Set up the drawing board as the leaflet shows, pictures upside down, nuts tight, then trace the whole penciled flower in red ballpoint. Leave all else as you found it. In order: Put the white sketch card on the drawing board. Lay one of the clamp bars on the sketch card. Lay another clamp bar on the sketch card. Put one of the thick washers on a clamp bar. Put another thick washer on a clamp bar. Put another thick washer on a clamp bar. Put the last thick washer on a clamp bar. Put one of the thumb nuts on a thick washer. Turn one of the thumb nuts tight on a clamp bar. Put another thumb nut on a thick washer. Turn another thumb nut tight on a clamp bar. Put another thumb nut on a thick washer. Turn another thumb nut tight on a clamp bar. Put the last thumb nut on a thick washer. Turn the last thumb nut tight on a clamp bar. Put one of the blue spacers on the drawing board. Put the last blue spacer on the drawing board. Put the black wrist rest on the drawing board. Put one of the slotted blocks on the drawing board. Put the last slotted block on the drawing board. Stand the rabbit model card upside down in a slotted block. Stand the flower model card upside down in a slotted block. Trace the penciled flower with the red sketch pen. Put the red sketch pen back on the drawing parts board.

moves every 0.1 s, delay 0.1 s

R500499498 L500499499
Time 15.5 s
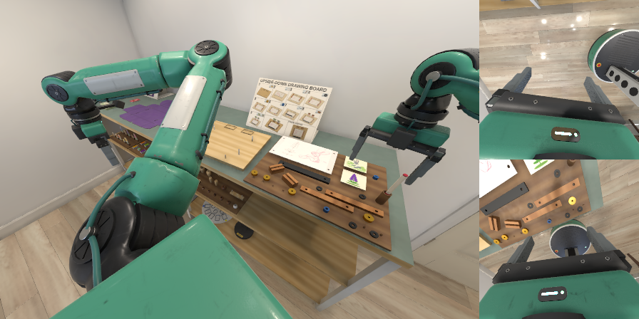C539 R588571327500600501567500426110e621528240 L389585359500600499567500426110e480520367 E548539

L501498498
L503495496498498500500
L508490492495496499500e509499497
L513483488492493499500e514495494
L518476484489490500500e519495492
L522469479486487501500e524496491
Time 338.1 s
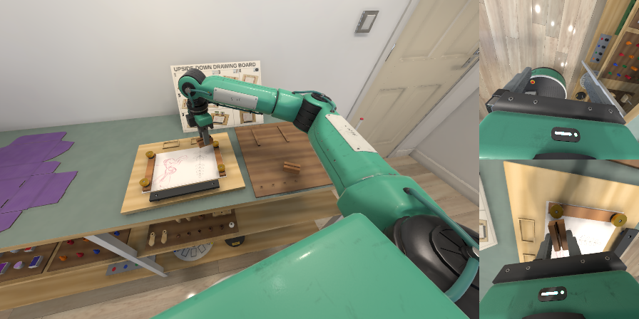C546 R462603377500600500552500415029e551563359 L346615206500600500480500598110e391569123 E477546

R448497514501511501500
R449498514501512501500
R453501514501511500500
R459507512501509500500
R466512510501508501500
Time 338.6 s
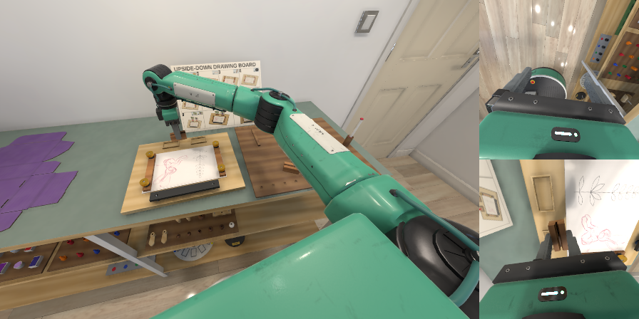C546 R434602384501600500533499406029e521560353 L346615206500600500480500598110e391569123 E477546

R478516507501505501500
R490516504501502501500
R498510502501501501500
hold
R502500500
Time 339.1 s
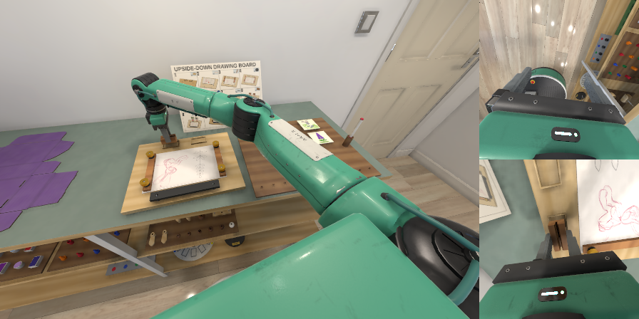C546 R423609387500600501525501403029e507561347 L347615206500600500480500598110e391569123 E477546

hold
hold
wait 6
R501500499
R502502499
R502503499
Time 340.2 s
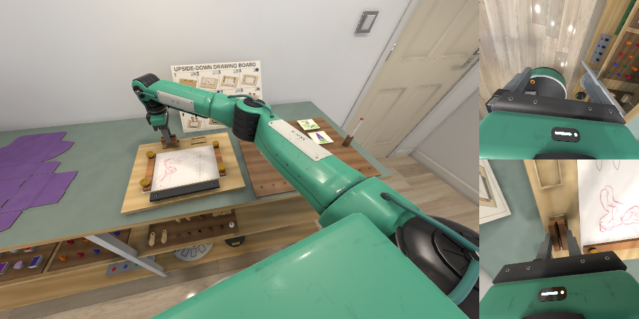C546 R423610387500600501525501403029e507562347 L346615206500600500480500598110e391569123 E477546

R502503499
R501504499
R501504499
R501504499
R501503499
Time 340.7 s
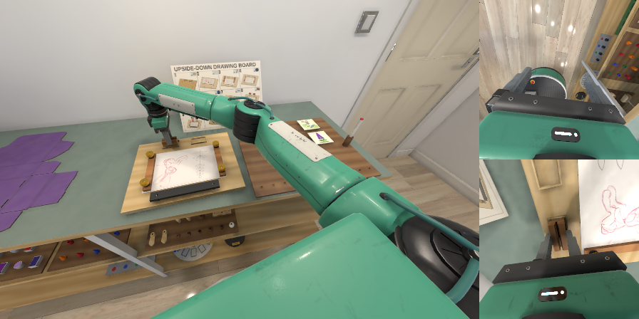C546 R424612387500600501525501403029e508563348 L346615206500600500480500598110e391569123 E477546

R502503500
R502503500
R501503499
hold
R501499499
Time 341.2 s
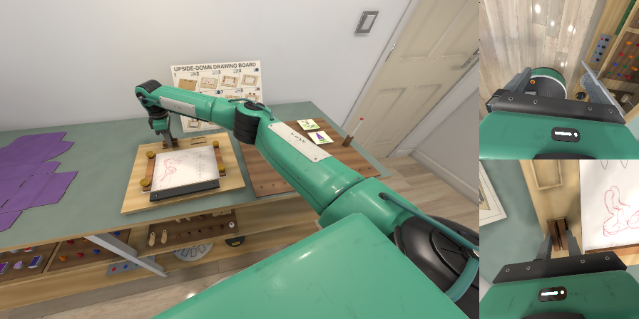C546 R424614387500600501525501403029e508564348 L346615206500600500480500598110e391569123 E477546

hold
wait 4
R501499499500500500512
hold
hold
hold
